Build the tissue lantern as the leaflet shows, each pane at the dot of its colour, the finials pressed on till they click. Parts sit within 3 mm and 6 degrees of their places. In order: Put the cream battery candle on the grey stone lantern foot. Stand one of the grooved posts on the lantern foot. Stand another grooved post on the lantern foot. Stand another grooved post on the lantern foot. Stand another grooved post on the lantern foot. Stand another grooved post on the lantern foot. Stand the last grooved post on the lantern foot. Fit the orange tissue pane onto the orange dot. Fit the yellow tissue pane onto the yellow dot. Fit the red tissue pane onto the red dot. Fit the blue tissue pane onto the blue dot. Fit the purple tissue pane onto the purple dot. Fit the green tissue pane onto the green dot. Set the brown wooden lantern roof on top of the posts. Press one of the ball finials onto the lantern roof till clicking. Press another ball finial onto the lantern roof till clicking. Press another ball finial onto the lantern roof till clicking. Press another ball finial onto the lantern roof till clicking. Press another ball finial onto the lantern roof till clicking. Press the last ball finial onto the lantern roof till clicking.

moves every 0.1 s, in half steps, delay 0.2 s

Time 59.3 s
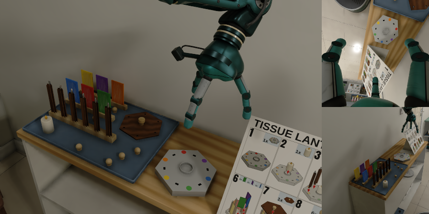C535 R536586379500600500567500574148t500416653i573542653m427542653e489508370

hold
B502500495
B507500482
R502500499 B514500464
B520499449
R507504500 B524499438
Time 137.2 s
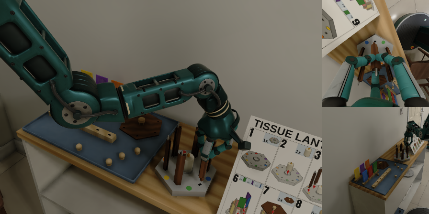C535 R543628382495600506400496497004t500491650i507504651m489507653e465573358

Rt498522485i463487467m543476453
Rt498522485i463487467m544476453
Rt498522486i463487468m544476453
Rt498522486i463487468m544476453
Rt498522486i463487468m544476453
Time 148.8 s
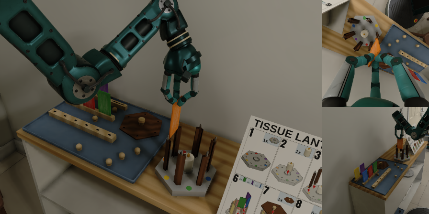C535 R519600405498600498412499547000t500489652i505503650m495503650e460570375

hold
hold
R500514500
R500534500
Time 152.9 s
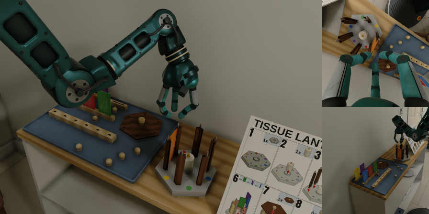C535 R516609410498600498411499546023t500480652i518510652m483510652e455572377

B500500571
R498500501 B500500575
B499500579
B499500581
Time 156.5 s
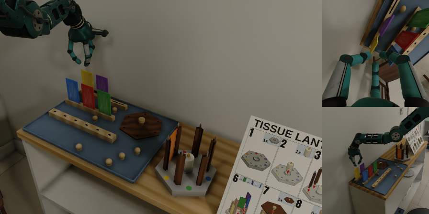C535 R432621500501600501454502411024t500480652i518510652m483510652e417555418

hold
hold
R500510498e500512498
R500524498e500526498
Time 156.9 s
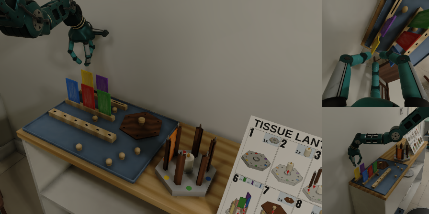C535 R432621501501600502454502411024t500480652i518510652m483510652e417555419

R500534500e500534500
R500528502e500530500
R500516502e500518500
R500504500e500506500
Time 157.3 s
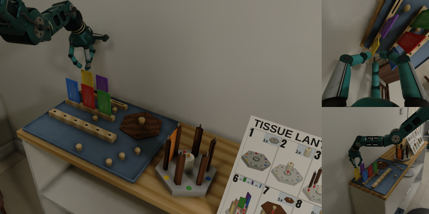C535 R432627500501600502454502411024t500480652i518510652m483510652e417559418

Re500498500
hold
hold
R500514500
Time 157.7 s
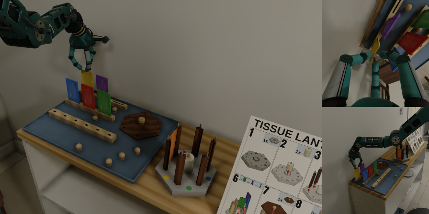C535 R432628500501600502454502411024t500480652i518510652m483510652e417562418

R500528498500498500500t500502500i498499500m502499500
R500528498t500504500i496498500m504498500
R500520498
R500510500t500504500i496498500m504498500
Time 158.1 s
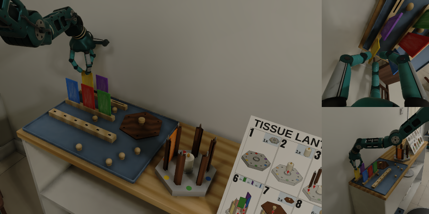C535 R432632500501600502455502411021t500482652i516509652m484509652e417561419

R500504500t500504500i496498500m504498500
Ri496498500m504498500
Rt500504500i496498500m504498500
Rt500504500i496498500m504498500
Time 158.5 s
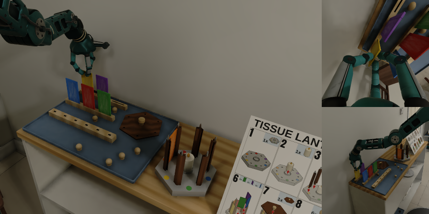C535 R432633500501600502455502411011t500487652i512507652m488507652e417561419

Rt500499500i496498500m504497500
Ri495497500m500500499
Ri495497500
Rt500501500i498499499m502499499
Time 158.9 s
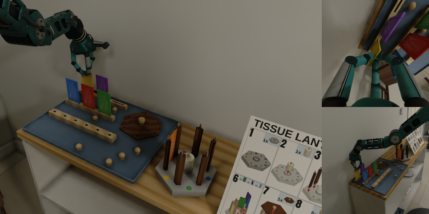C535 R432633500501600502455502411006t500486653i509505653m491505653e417561419

Rt500514493i484491488m518490489
Rt500526484i471483473m532482475
Rt500534475i463479460m538478461
R500496500t500532477m536479463
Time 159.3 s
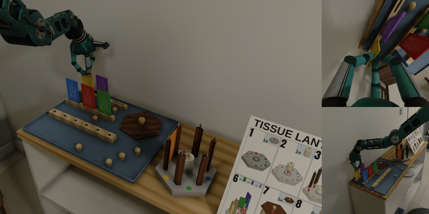C535 R432634500501600502455502411001t500487652i506503652m494504651e417561419

R500476500i464479462
R500452498500504500500
R501428480498518500500
R500412456498536498500
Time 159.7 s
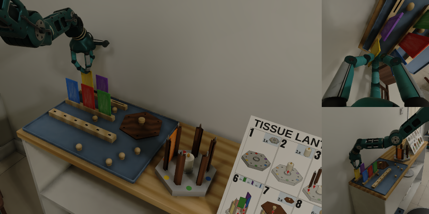C535 R432630500501600502454502411000t500489651i505503651m495503650e417561419

R517408432504564501500
R539412417514588504500
R558430411525602509500
R566452416533604512500
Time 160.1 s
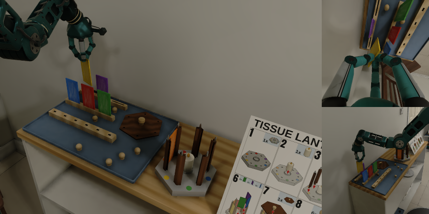C535 R436609487502600507420506440000t500489651i505503651m495503650e416570409

R565472420538604517500
R563488422544604520500
R559500423546600520500
R555506423548598521500
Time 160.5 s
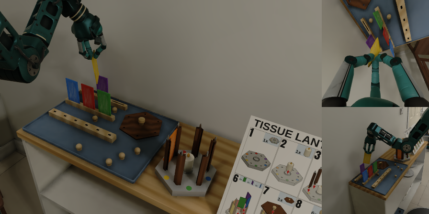C535 R448602472503595530400502504000t500489651i505503651m495503650e418576399

R553512424551598523500
R550516426553596525500
R546516429555594528500
R541514433555592528500
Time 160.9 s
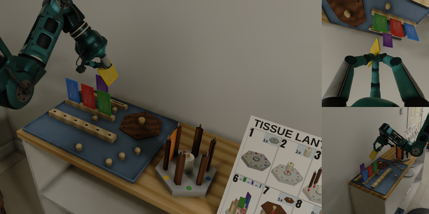C535 R460603457521580556429472565000t500489651i505503651m495503650e419584383

R539512439555592530500
R538508445554592532500
R537504452552592535500
R536500456552594537500
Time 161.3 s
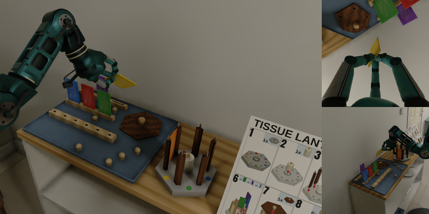C535 R470605441551560561499429570000t500489651i505503651m495503650e415587365

R536494458550594537500
R537488463548594537500
R541484465545594538500
R543480465543594538500
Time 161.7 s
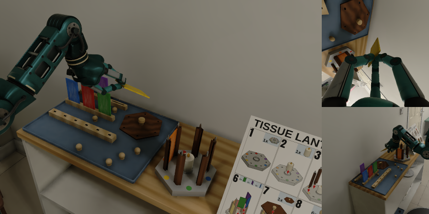C535 R479604432571558539555419520000t500489651i505503651m495503650e416588364

R545476464543596538500
R549474462541598538500
R554474461539598538500
R556474457538600535500
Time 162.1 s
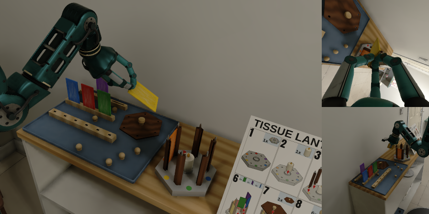C535 R489600423569572508565443450000t500489651i505503651m495503650e424586370

R557472453538600535500
R557474449536600533500
R560476443536600529500
R561478440537602527500
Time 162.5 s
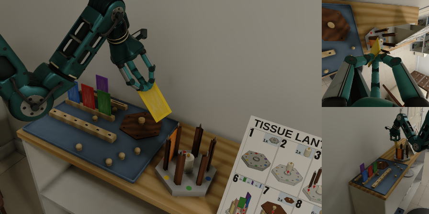C535 R500594413544589486519476405000t500489651i505503651m495503650e437582375

R557480433537602527500
R554484431535602525500
R548492432532594520500
R541500439526580516500
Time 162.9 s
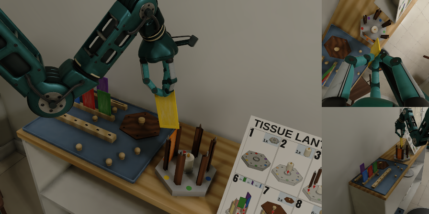C535 R511591400517598488456497410000t500489651i505503651m495503650e447579373

R526512457517556510500
R513520476509532505500
R503518490504514501500
R500508498
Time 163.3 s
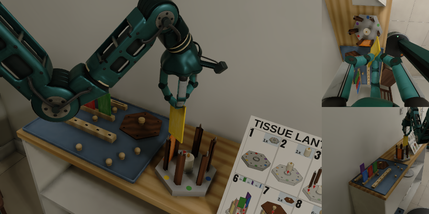C535 R518593389502600501416502446000t500489651i505503651m495503650e452577367

R500502500498500500500
R500500500
hold
hold
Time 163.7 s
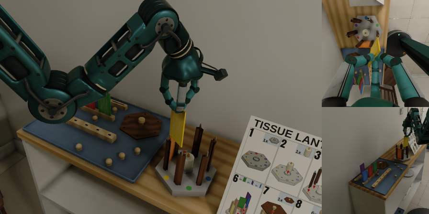C535 R518594389502600501415502447000t500489651i505503651m495503650e452577367

hold
R500500500500500502500
R504504501499500504500
R508506501499500506500
R506508501
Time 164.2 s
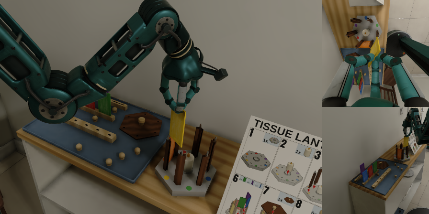C535 R519594389501600501415501447000t500489651i505503651m495503650e452577367

R502510500500500502500
R498512500
R498512500
R500512500
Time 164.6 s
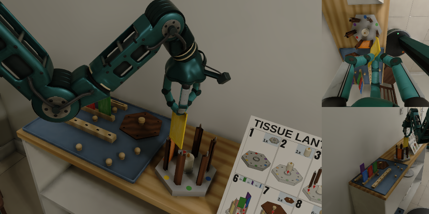C535 R520596389499600500415499447000t500489651i505503651m495503650e453577367

R500512500
R500512500
R500510500
R500510500
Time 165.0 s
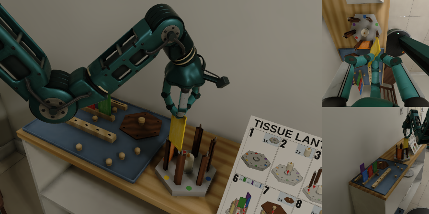C535 R519599389499600500415499447000t500489651i505503651m495503650e452577366

R498510500
R498508500
hold
hold
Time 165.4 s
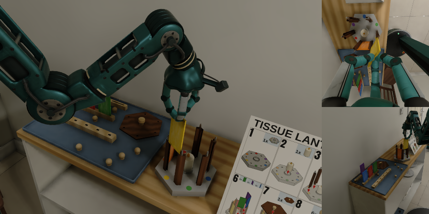C535 R519601389499600500415499447000t500489651i505503651m495503650e451578366

hold
R500514500
R500532500
R500556500
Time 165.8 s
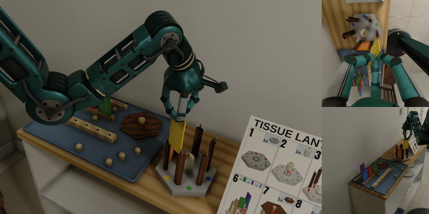C535 R519601389499600500415499447000t500489651i505503651m495503650e450578366

R500572500
R500578500
R500576500
R498566500
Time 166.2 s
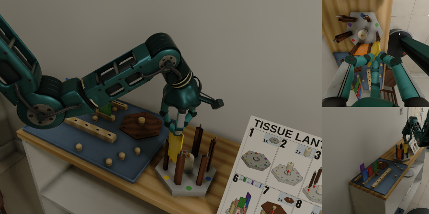C535 R520616389498600500415499447000t500489651i505503651m495503650e445581365

R498554500t500524484i471483473m529483474
R500536500t500509496i489494493m511494493
R500524500t500499500i501500500m499500500
Rt500499500
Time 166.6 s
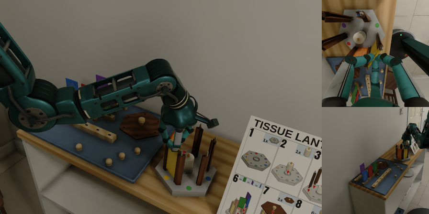C535 R519628389498600500415499447000t500489651i505503651m495503650e442582364

Rt500499499i501501499m499501499
Rt500499499i501501499m499501499
Rt500496500i505503500m495503500
Rt500494500i507504501m493504501
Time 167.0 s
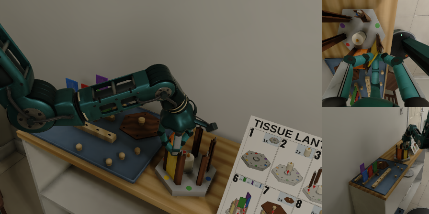C535 R519630389499600500415499447005t500485651i508504651m492504651e442582364

Rt500494501i507504501m493504502
Rt500498501
R500488500t500502501
R500466500
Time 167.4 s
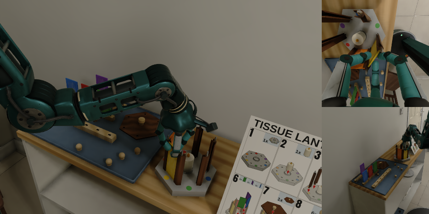C535 R519630389499600500415499447018t500480652i514508652m486508652e442582364

R490448511500494500500
R472442527502484500500t500500499m499501500
R451450552502470500500t500498500i502501500m497501500
R431464579500458500500
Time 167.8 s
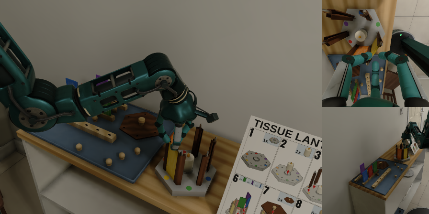C535 R517620391499600501418500443019t500482653i515509652m485509652e442582365

R420480596498450502500
R416492602498446502500t500499500
R413500603498444502500
R412506601500444502500
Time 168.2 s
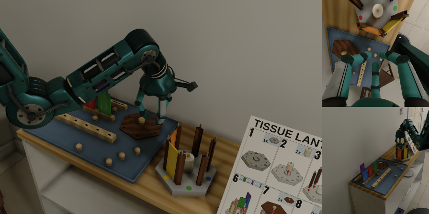C535 R503615408499600500439499421023t500480653i517510652m483510652e438583368

R412510599500444502500
R412512597499444504500
R410512597501446504500
R410512597504448503500
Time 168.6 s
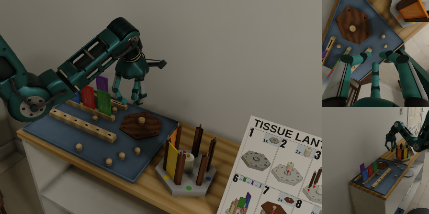C535 R484616429499600498477497403024t500480652i517510652m482510652e433583374

R408514597504448501500
R408514597502448502500
R409516595502450502500
R409518593502454502500
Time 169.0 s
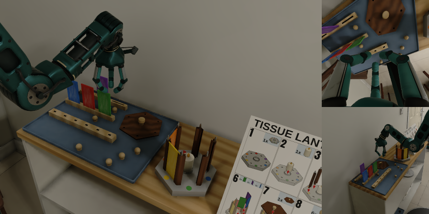C535 R464619450499600498517498401024t500480652i517510652m482510652e431582382

R416520584502460502500
R430522569502468500500
R453526546502478500500
R474526525502488502500
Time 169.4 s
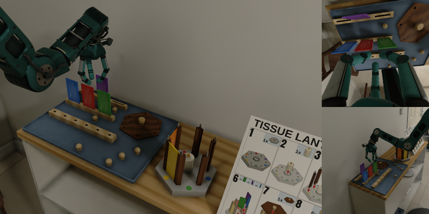C535 R445623469499600497547498412024t500480652i517510652m482510652e429578394

R490518511
R498508502
R500502500
hold
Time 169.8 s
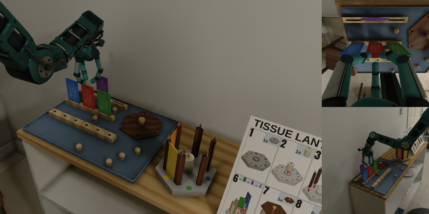C535 R440627474499600498554499416024t500480652i517510652m482510652e427575399

hold
R500516500
R502530500t500503500i498499500m502499500
R500530500t500505500i496498500m504498500
R500520500t500505500
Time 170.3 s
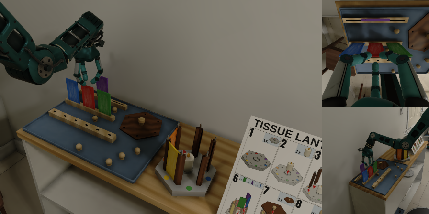C535 R440630474499600498554499416024t500480652i517510652m482510652e427576398

R500510500t500505500i496498500m504498500
R500504500t500505500i496498500m504498500
Rt500505500i496498500m504498500
Rt500505500i496498500m504497500
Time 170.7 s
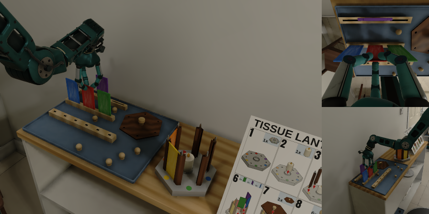C535 R440634474498600498554499416015t500485652i514508652m486508652e427576398

Rt500505500i496498500m505497500
Rt500500499i496498500m500500499
Rt500499500i495497500m500500499
Ri495497500
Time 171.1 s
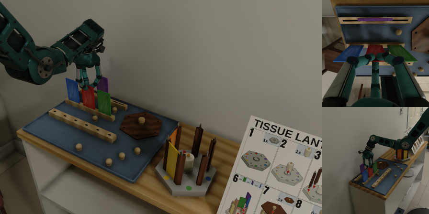C535 R440634474498600498554499416006t500491653i510505653m489506654e427576398

Rt500509496i490494494m512493494
Rt500522488i476486480m528484481
Rt500531477i465480463m539477464
Rt500531476i464479460m540477461
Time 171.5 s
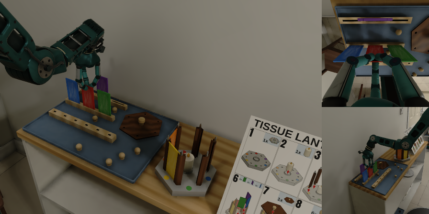C535 R440634474499600498554499416004t500490652i506504653m488507653e427576398

R500496500
R500478500
R502458500500500498500i465480461
R511448508501486494500
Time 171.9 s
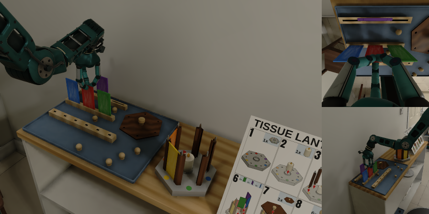C535 R440633474499600498554499416000t500494651i505503651m490506652e427576398

R528450516501466490500
R561466514500442488500
R590484506496422487500
R608494492494412487500
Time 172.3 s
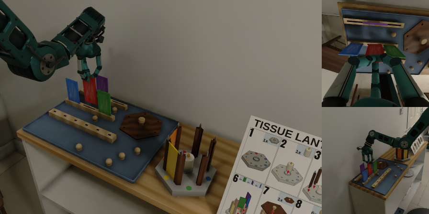C535 R443624475503600499564497423000t500494651i505503651m490506652e429573401

R614498479493408489500
R609500468495408489500
R604498463497408492500
R599496457499410492500
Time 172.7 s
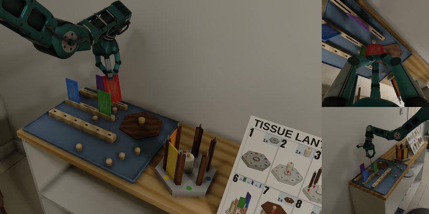C535 R468622473514599501598487484000t500494651i505503651m490506652e446557413

R597494453499410492500
R592492450499410494500
R588484447499410496500
R585478441496410497500
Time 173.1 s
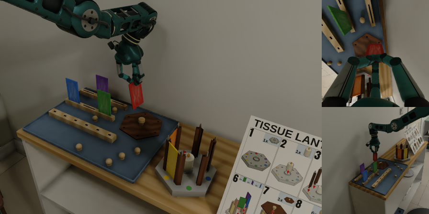C535 R490621464515598511586482548000t500494651i505503651m490506652e458545415

R581472436496410497500
R578464434494410499500
R574460431494412501500
R570452431494414501500
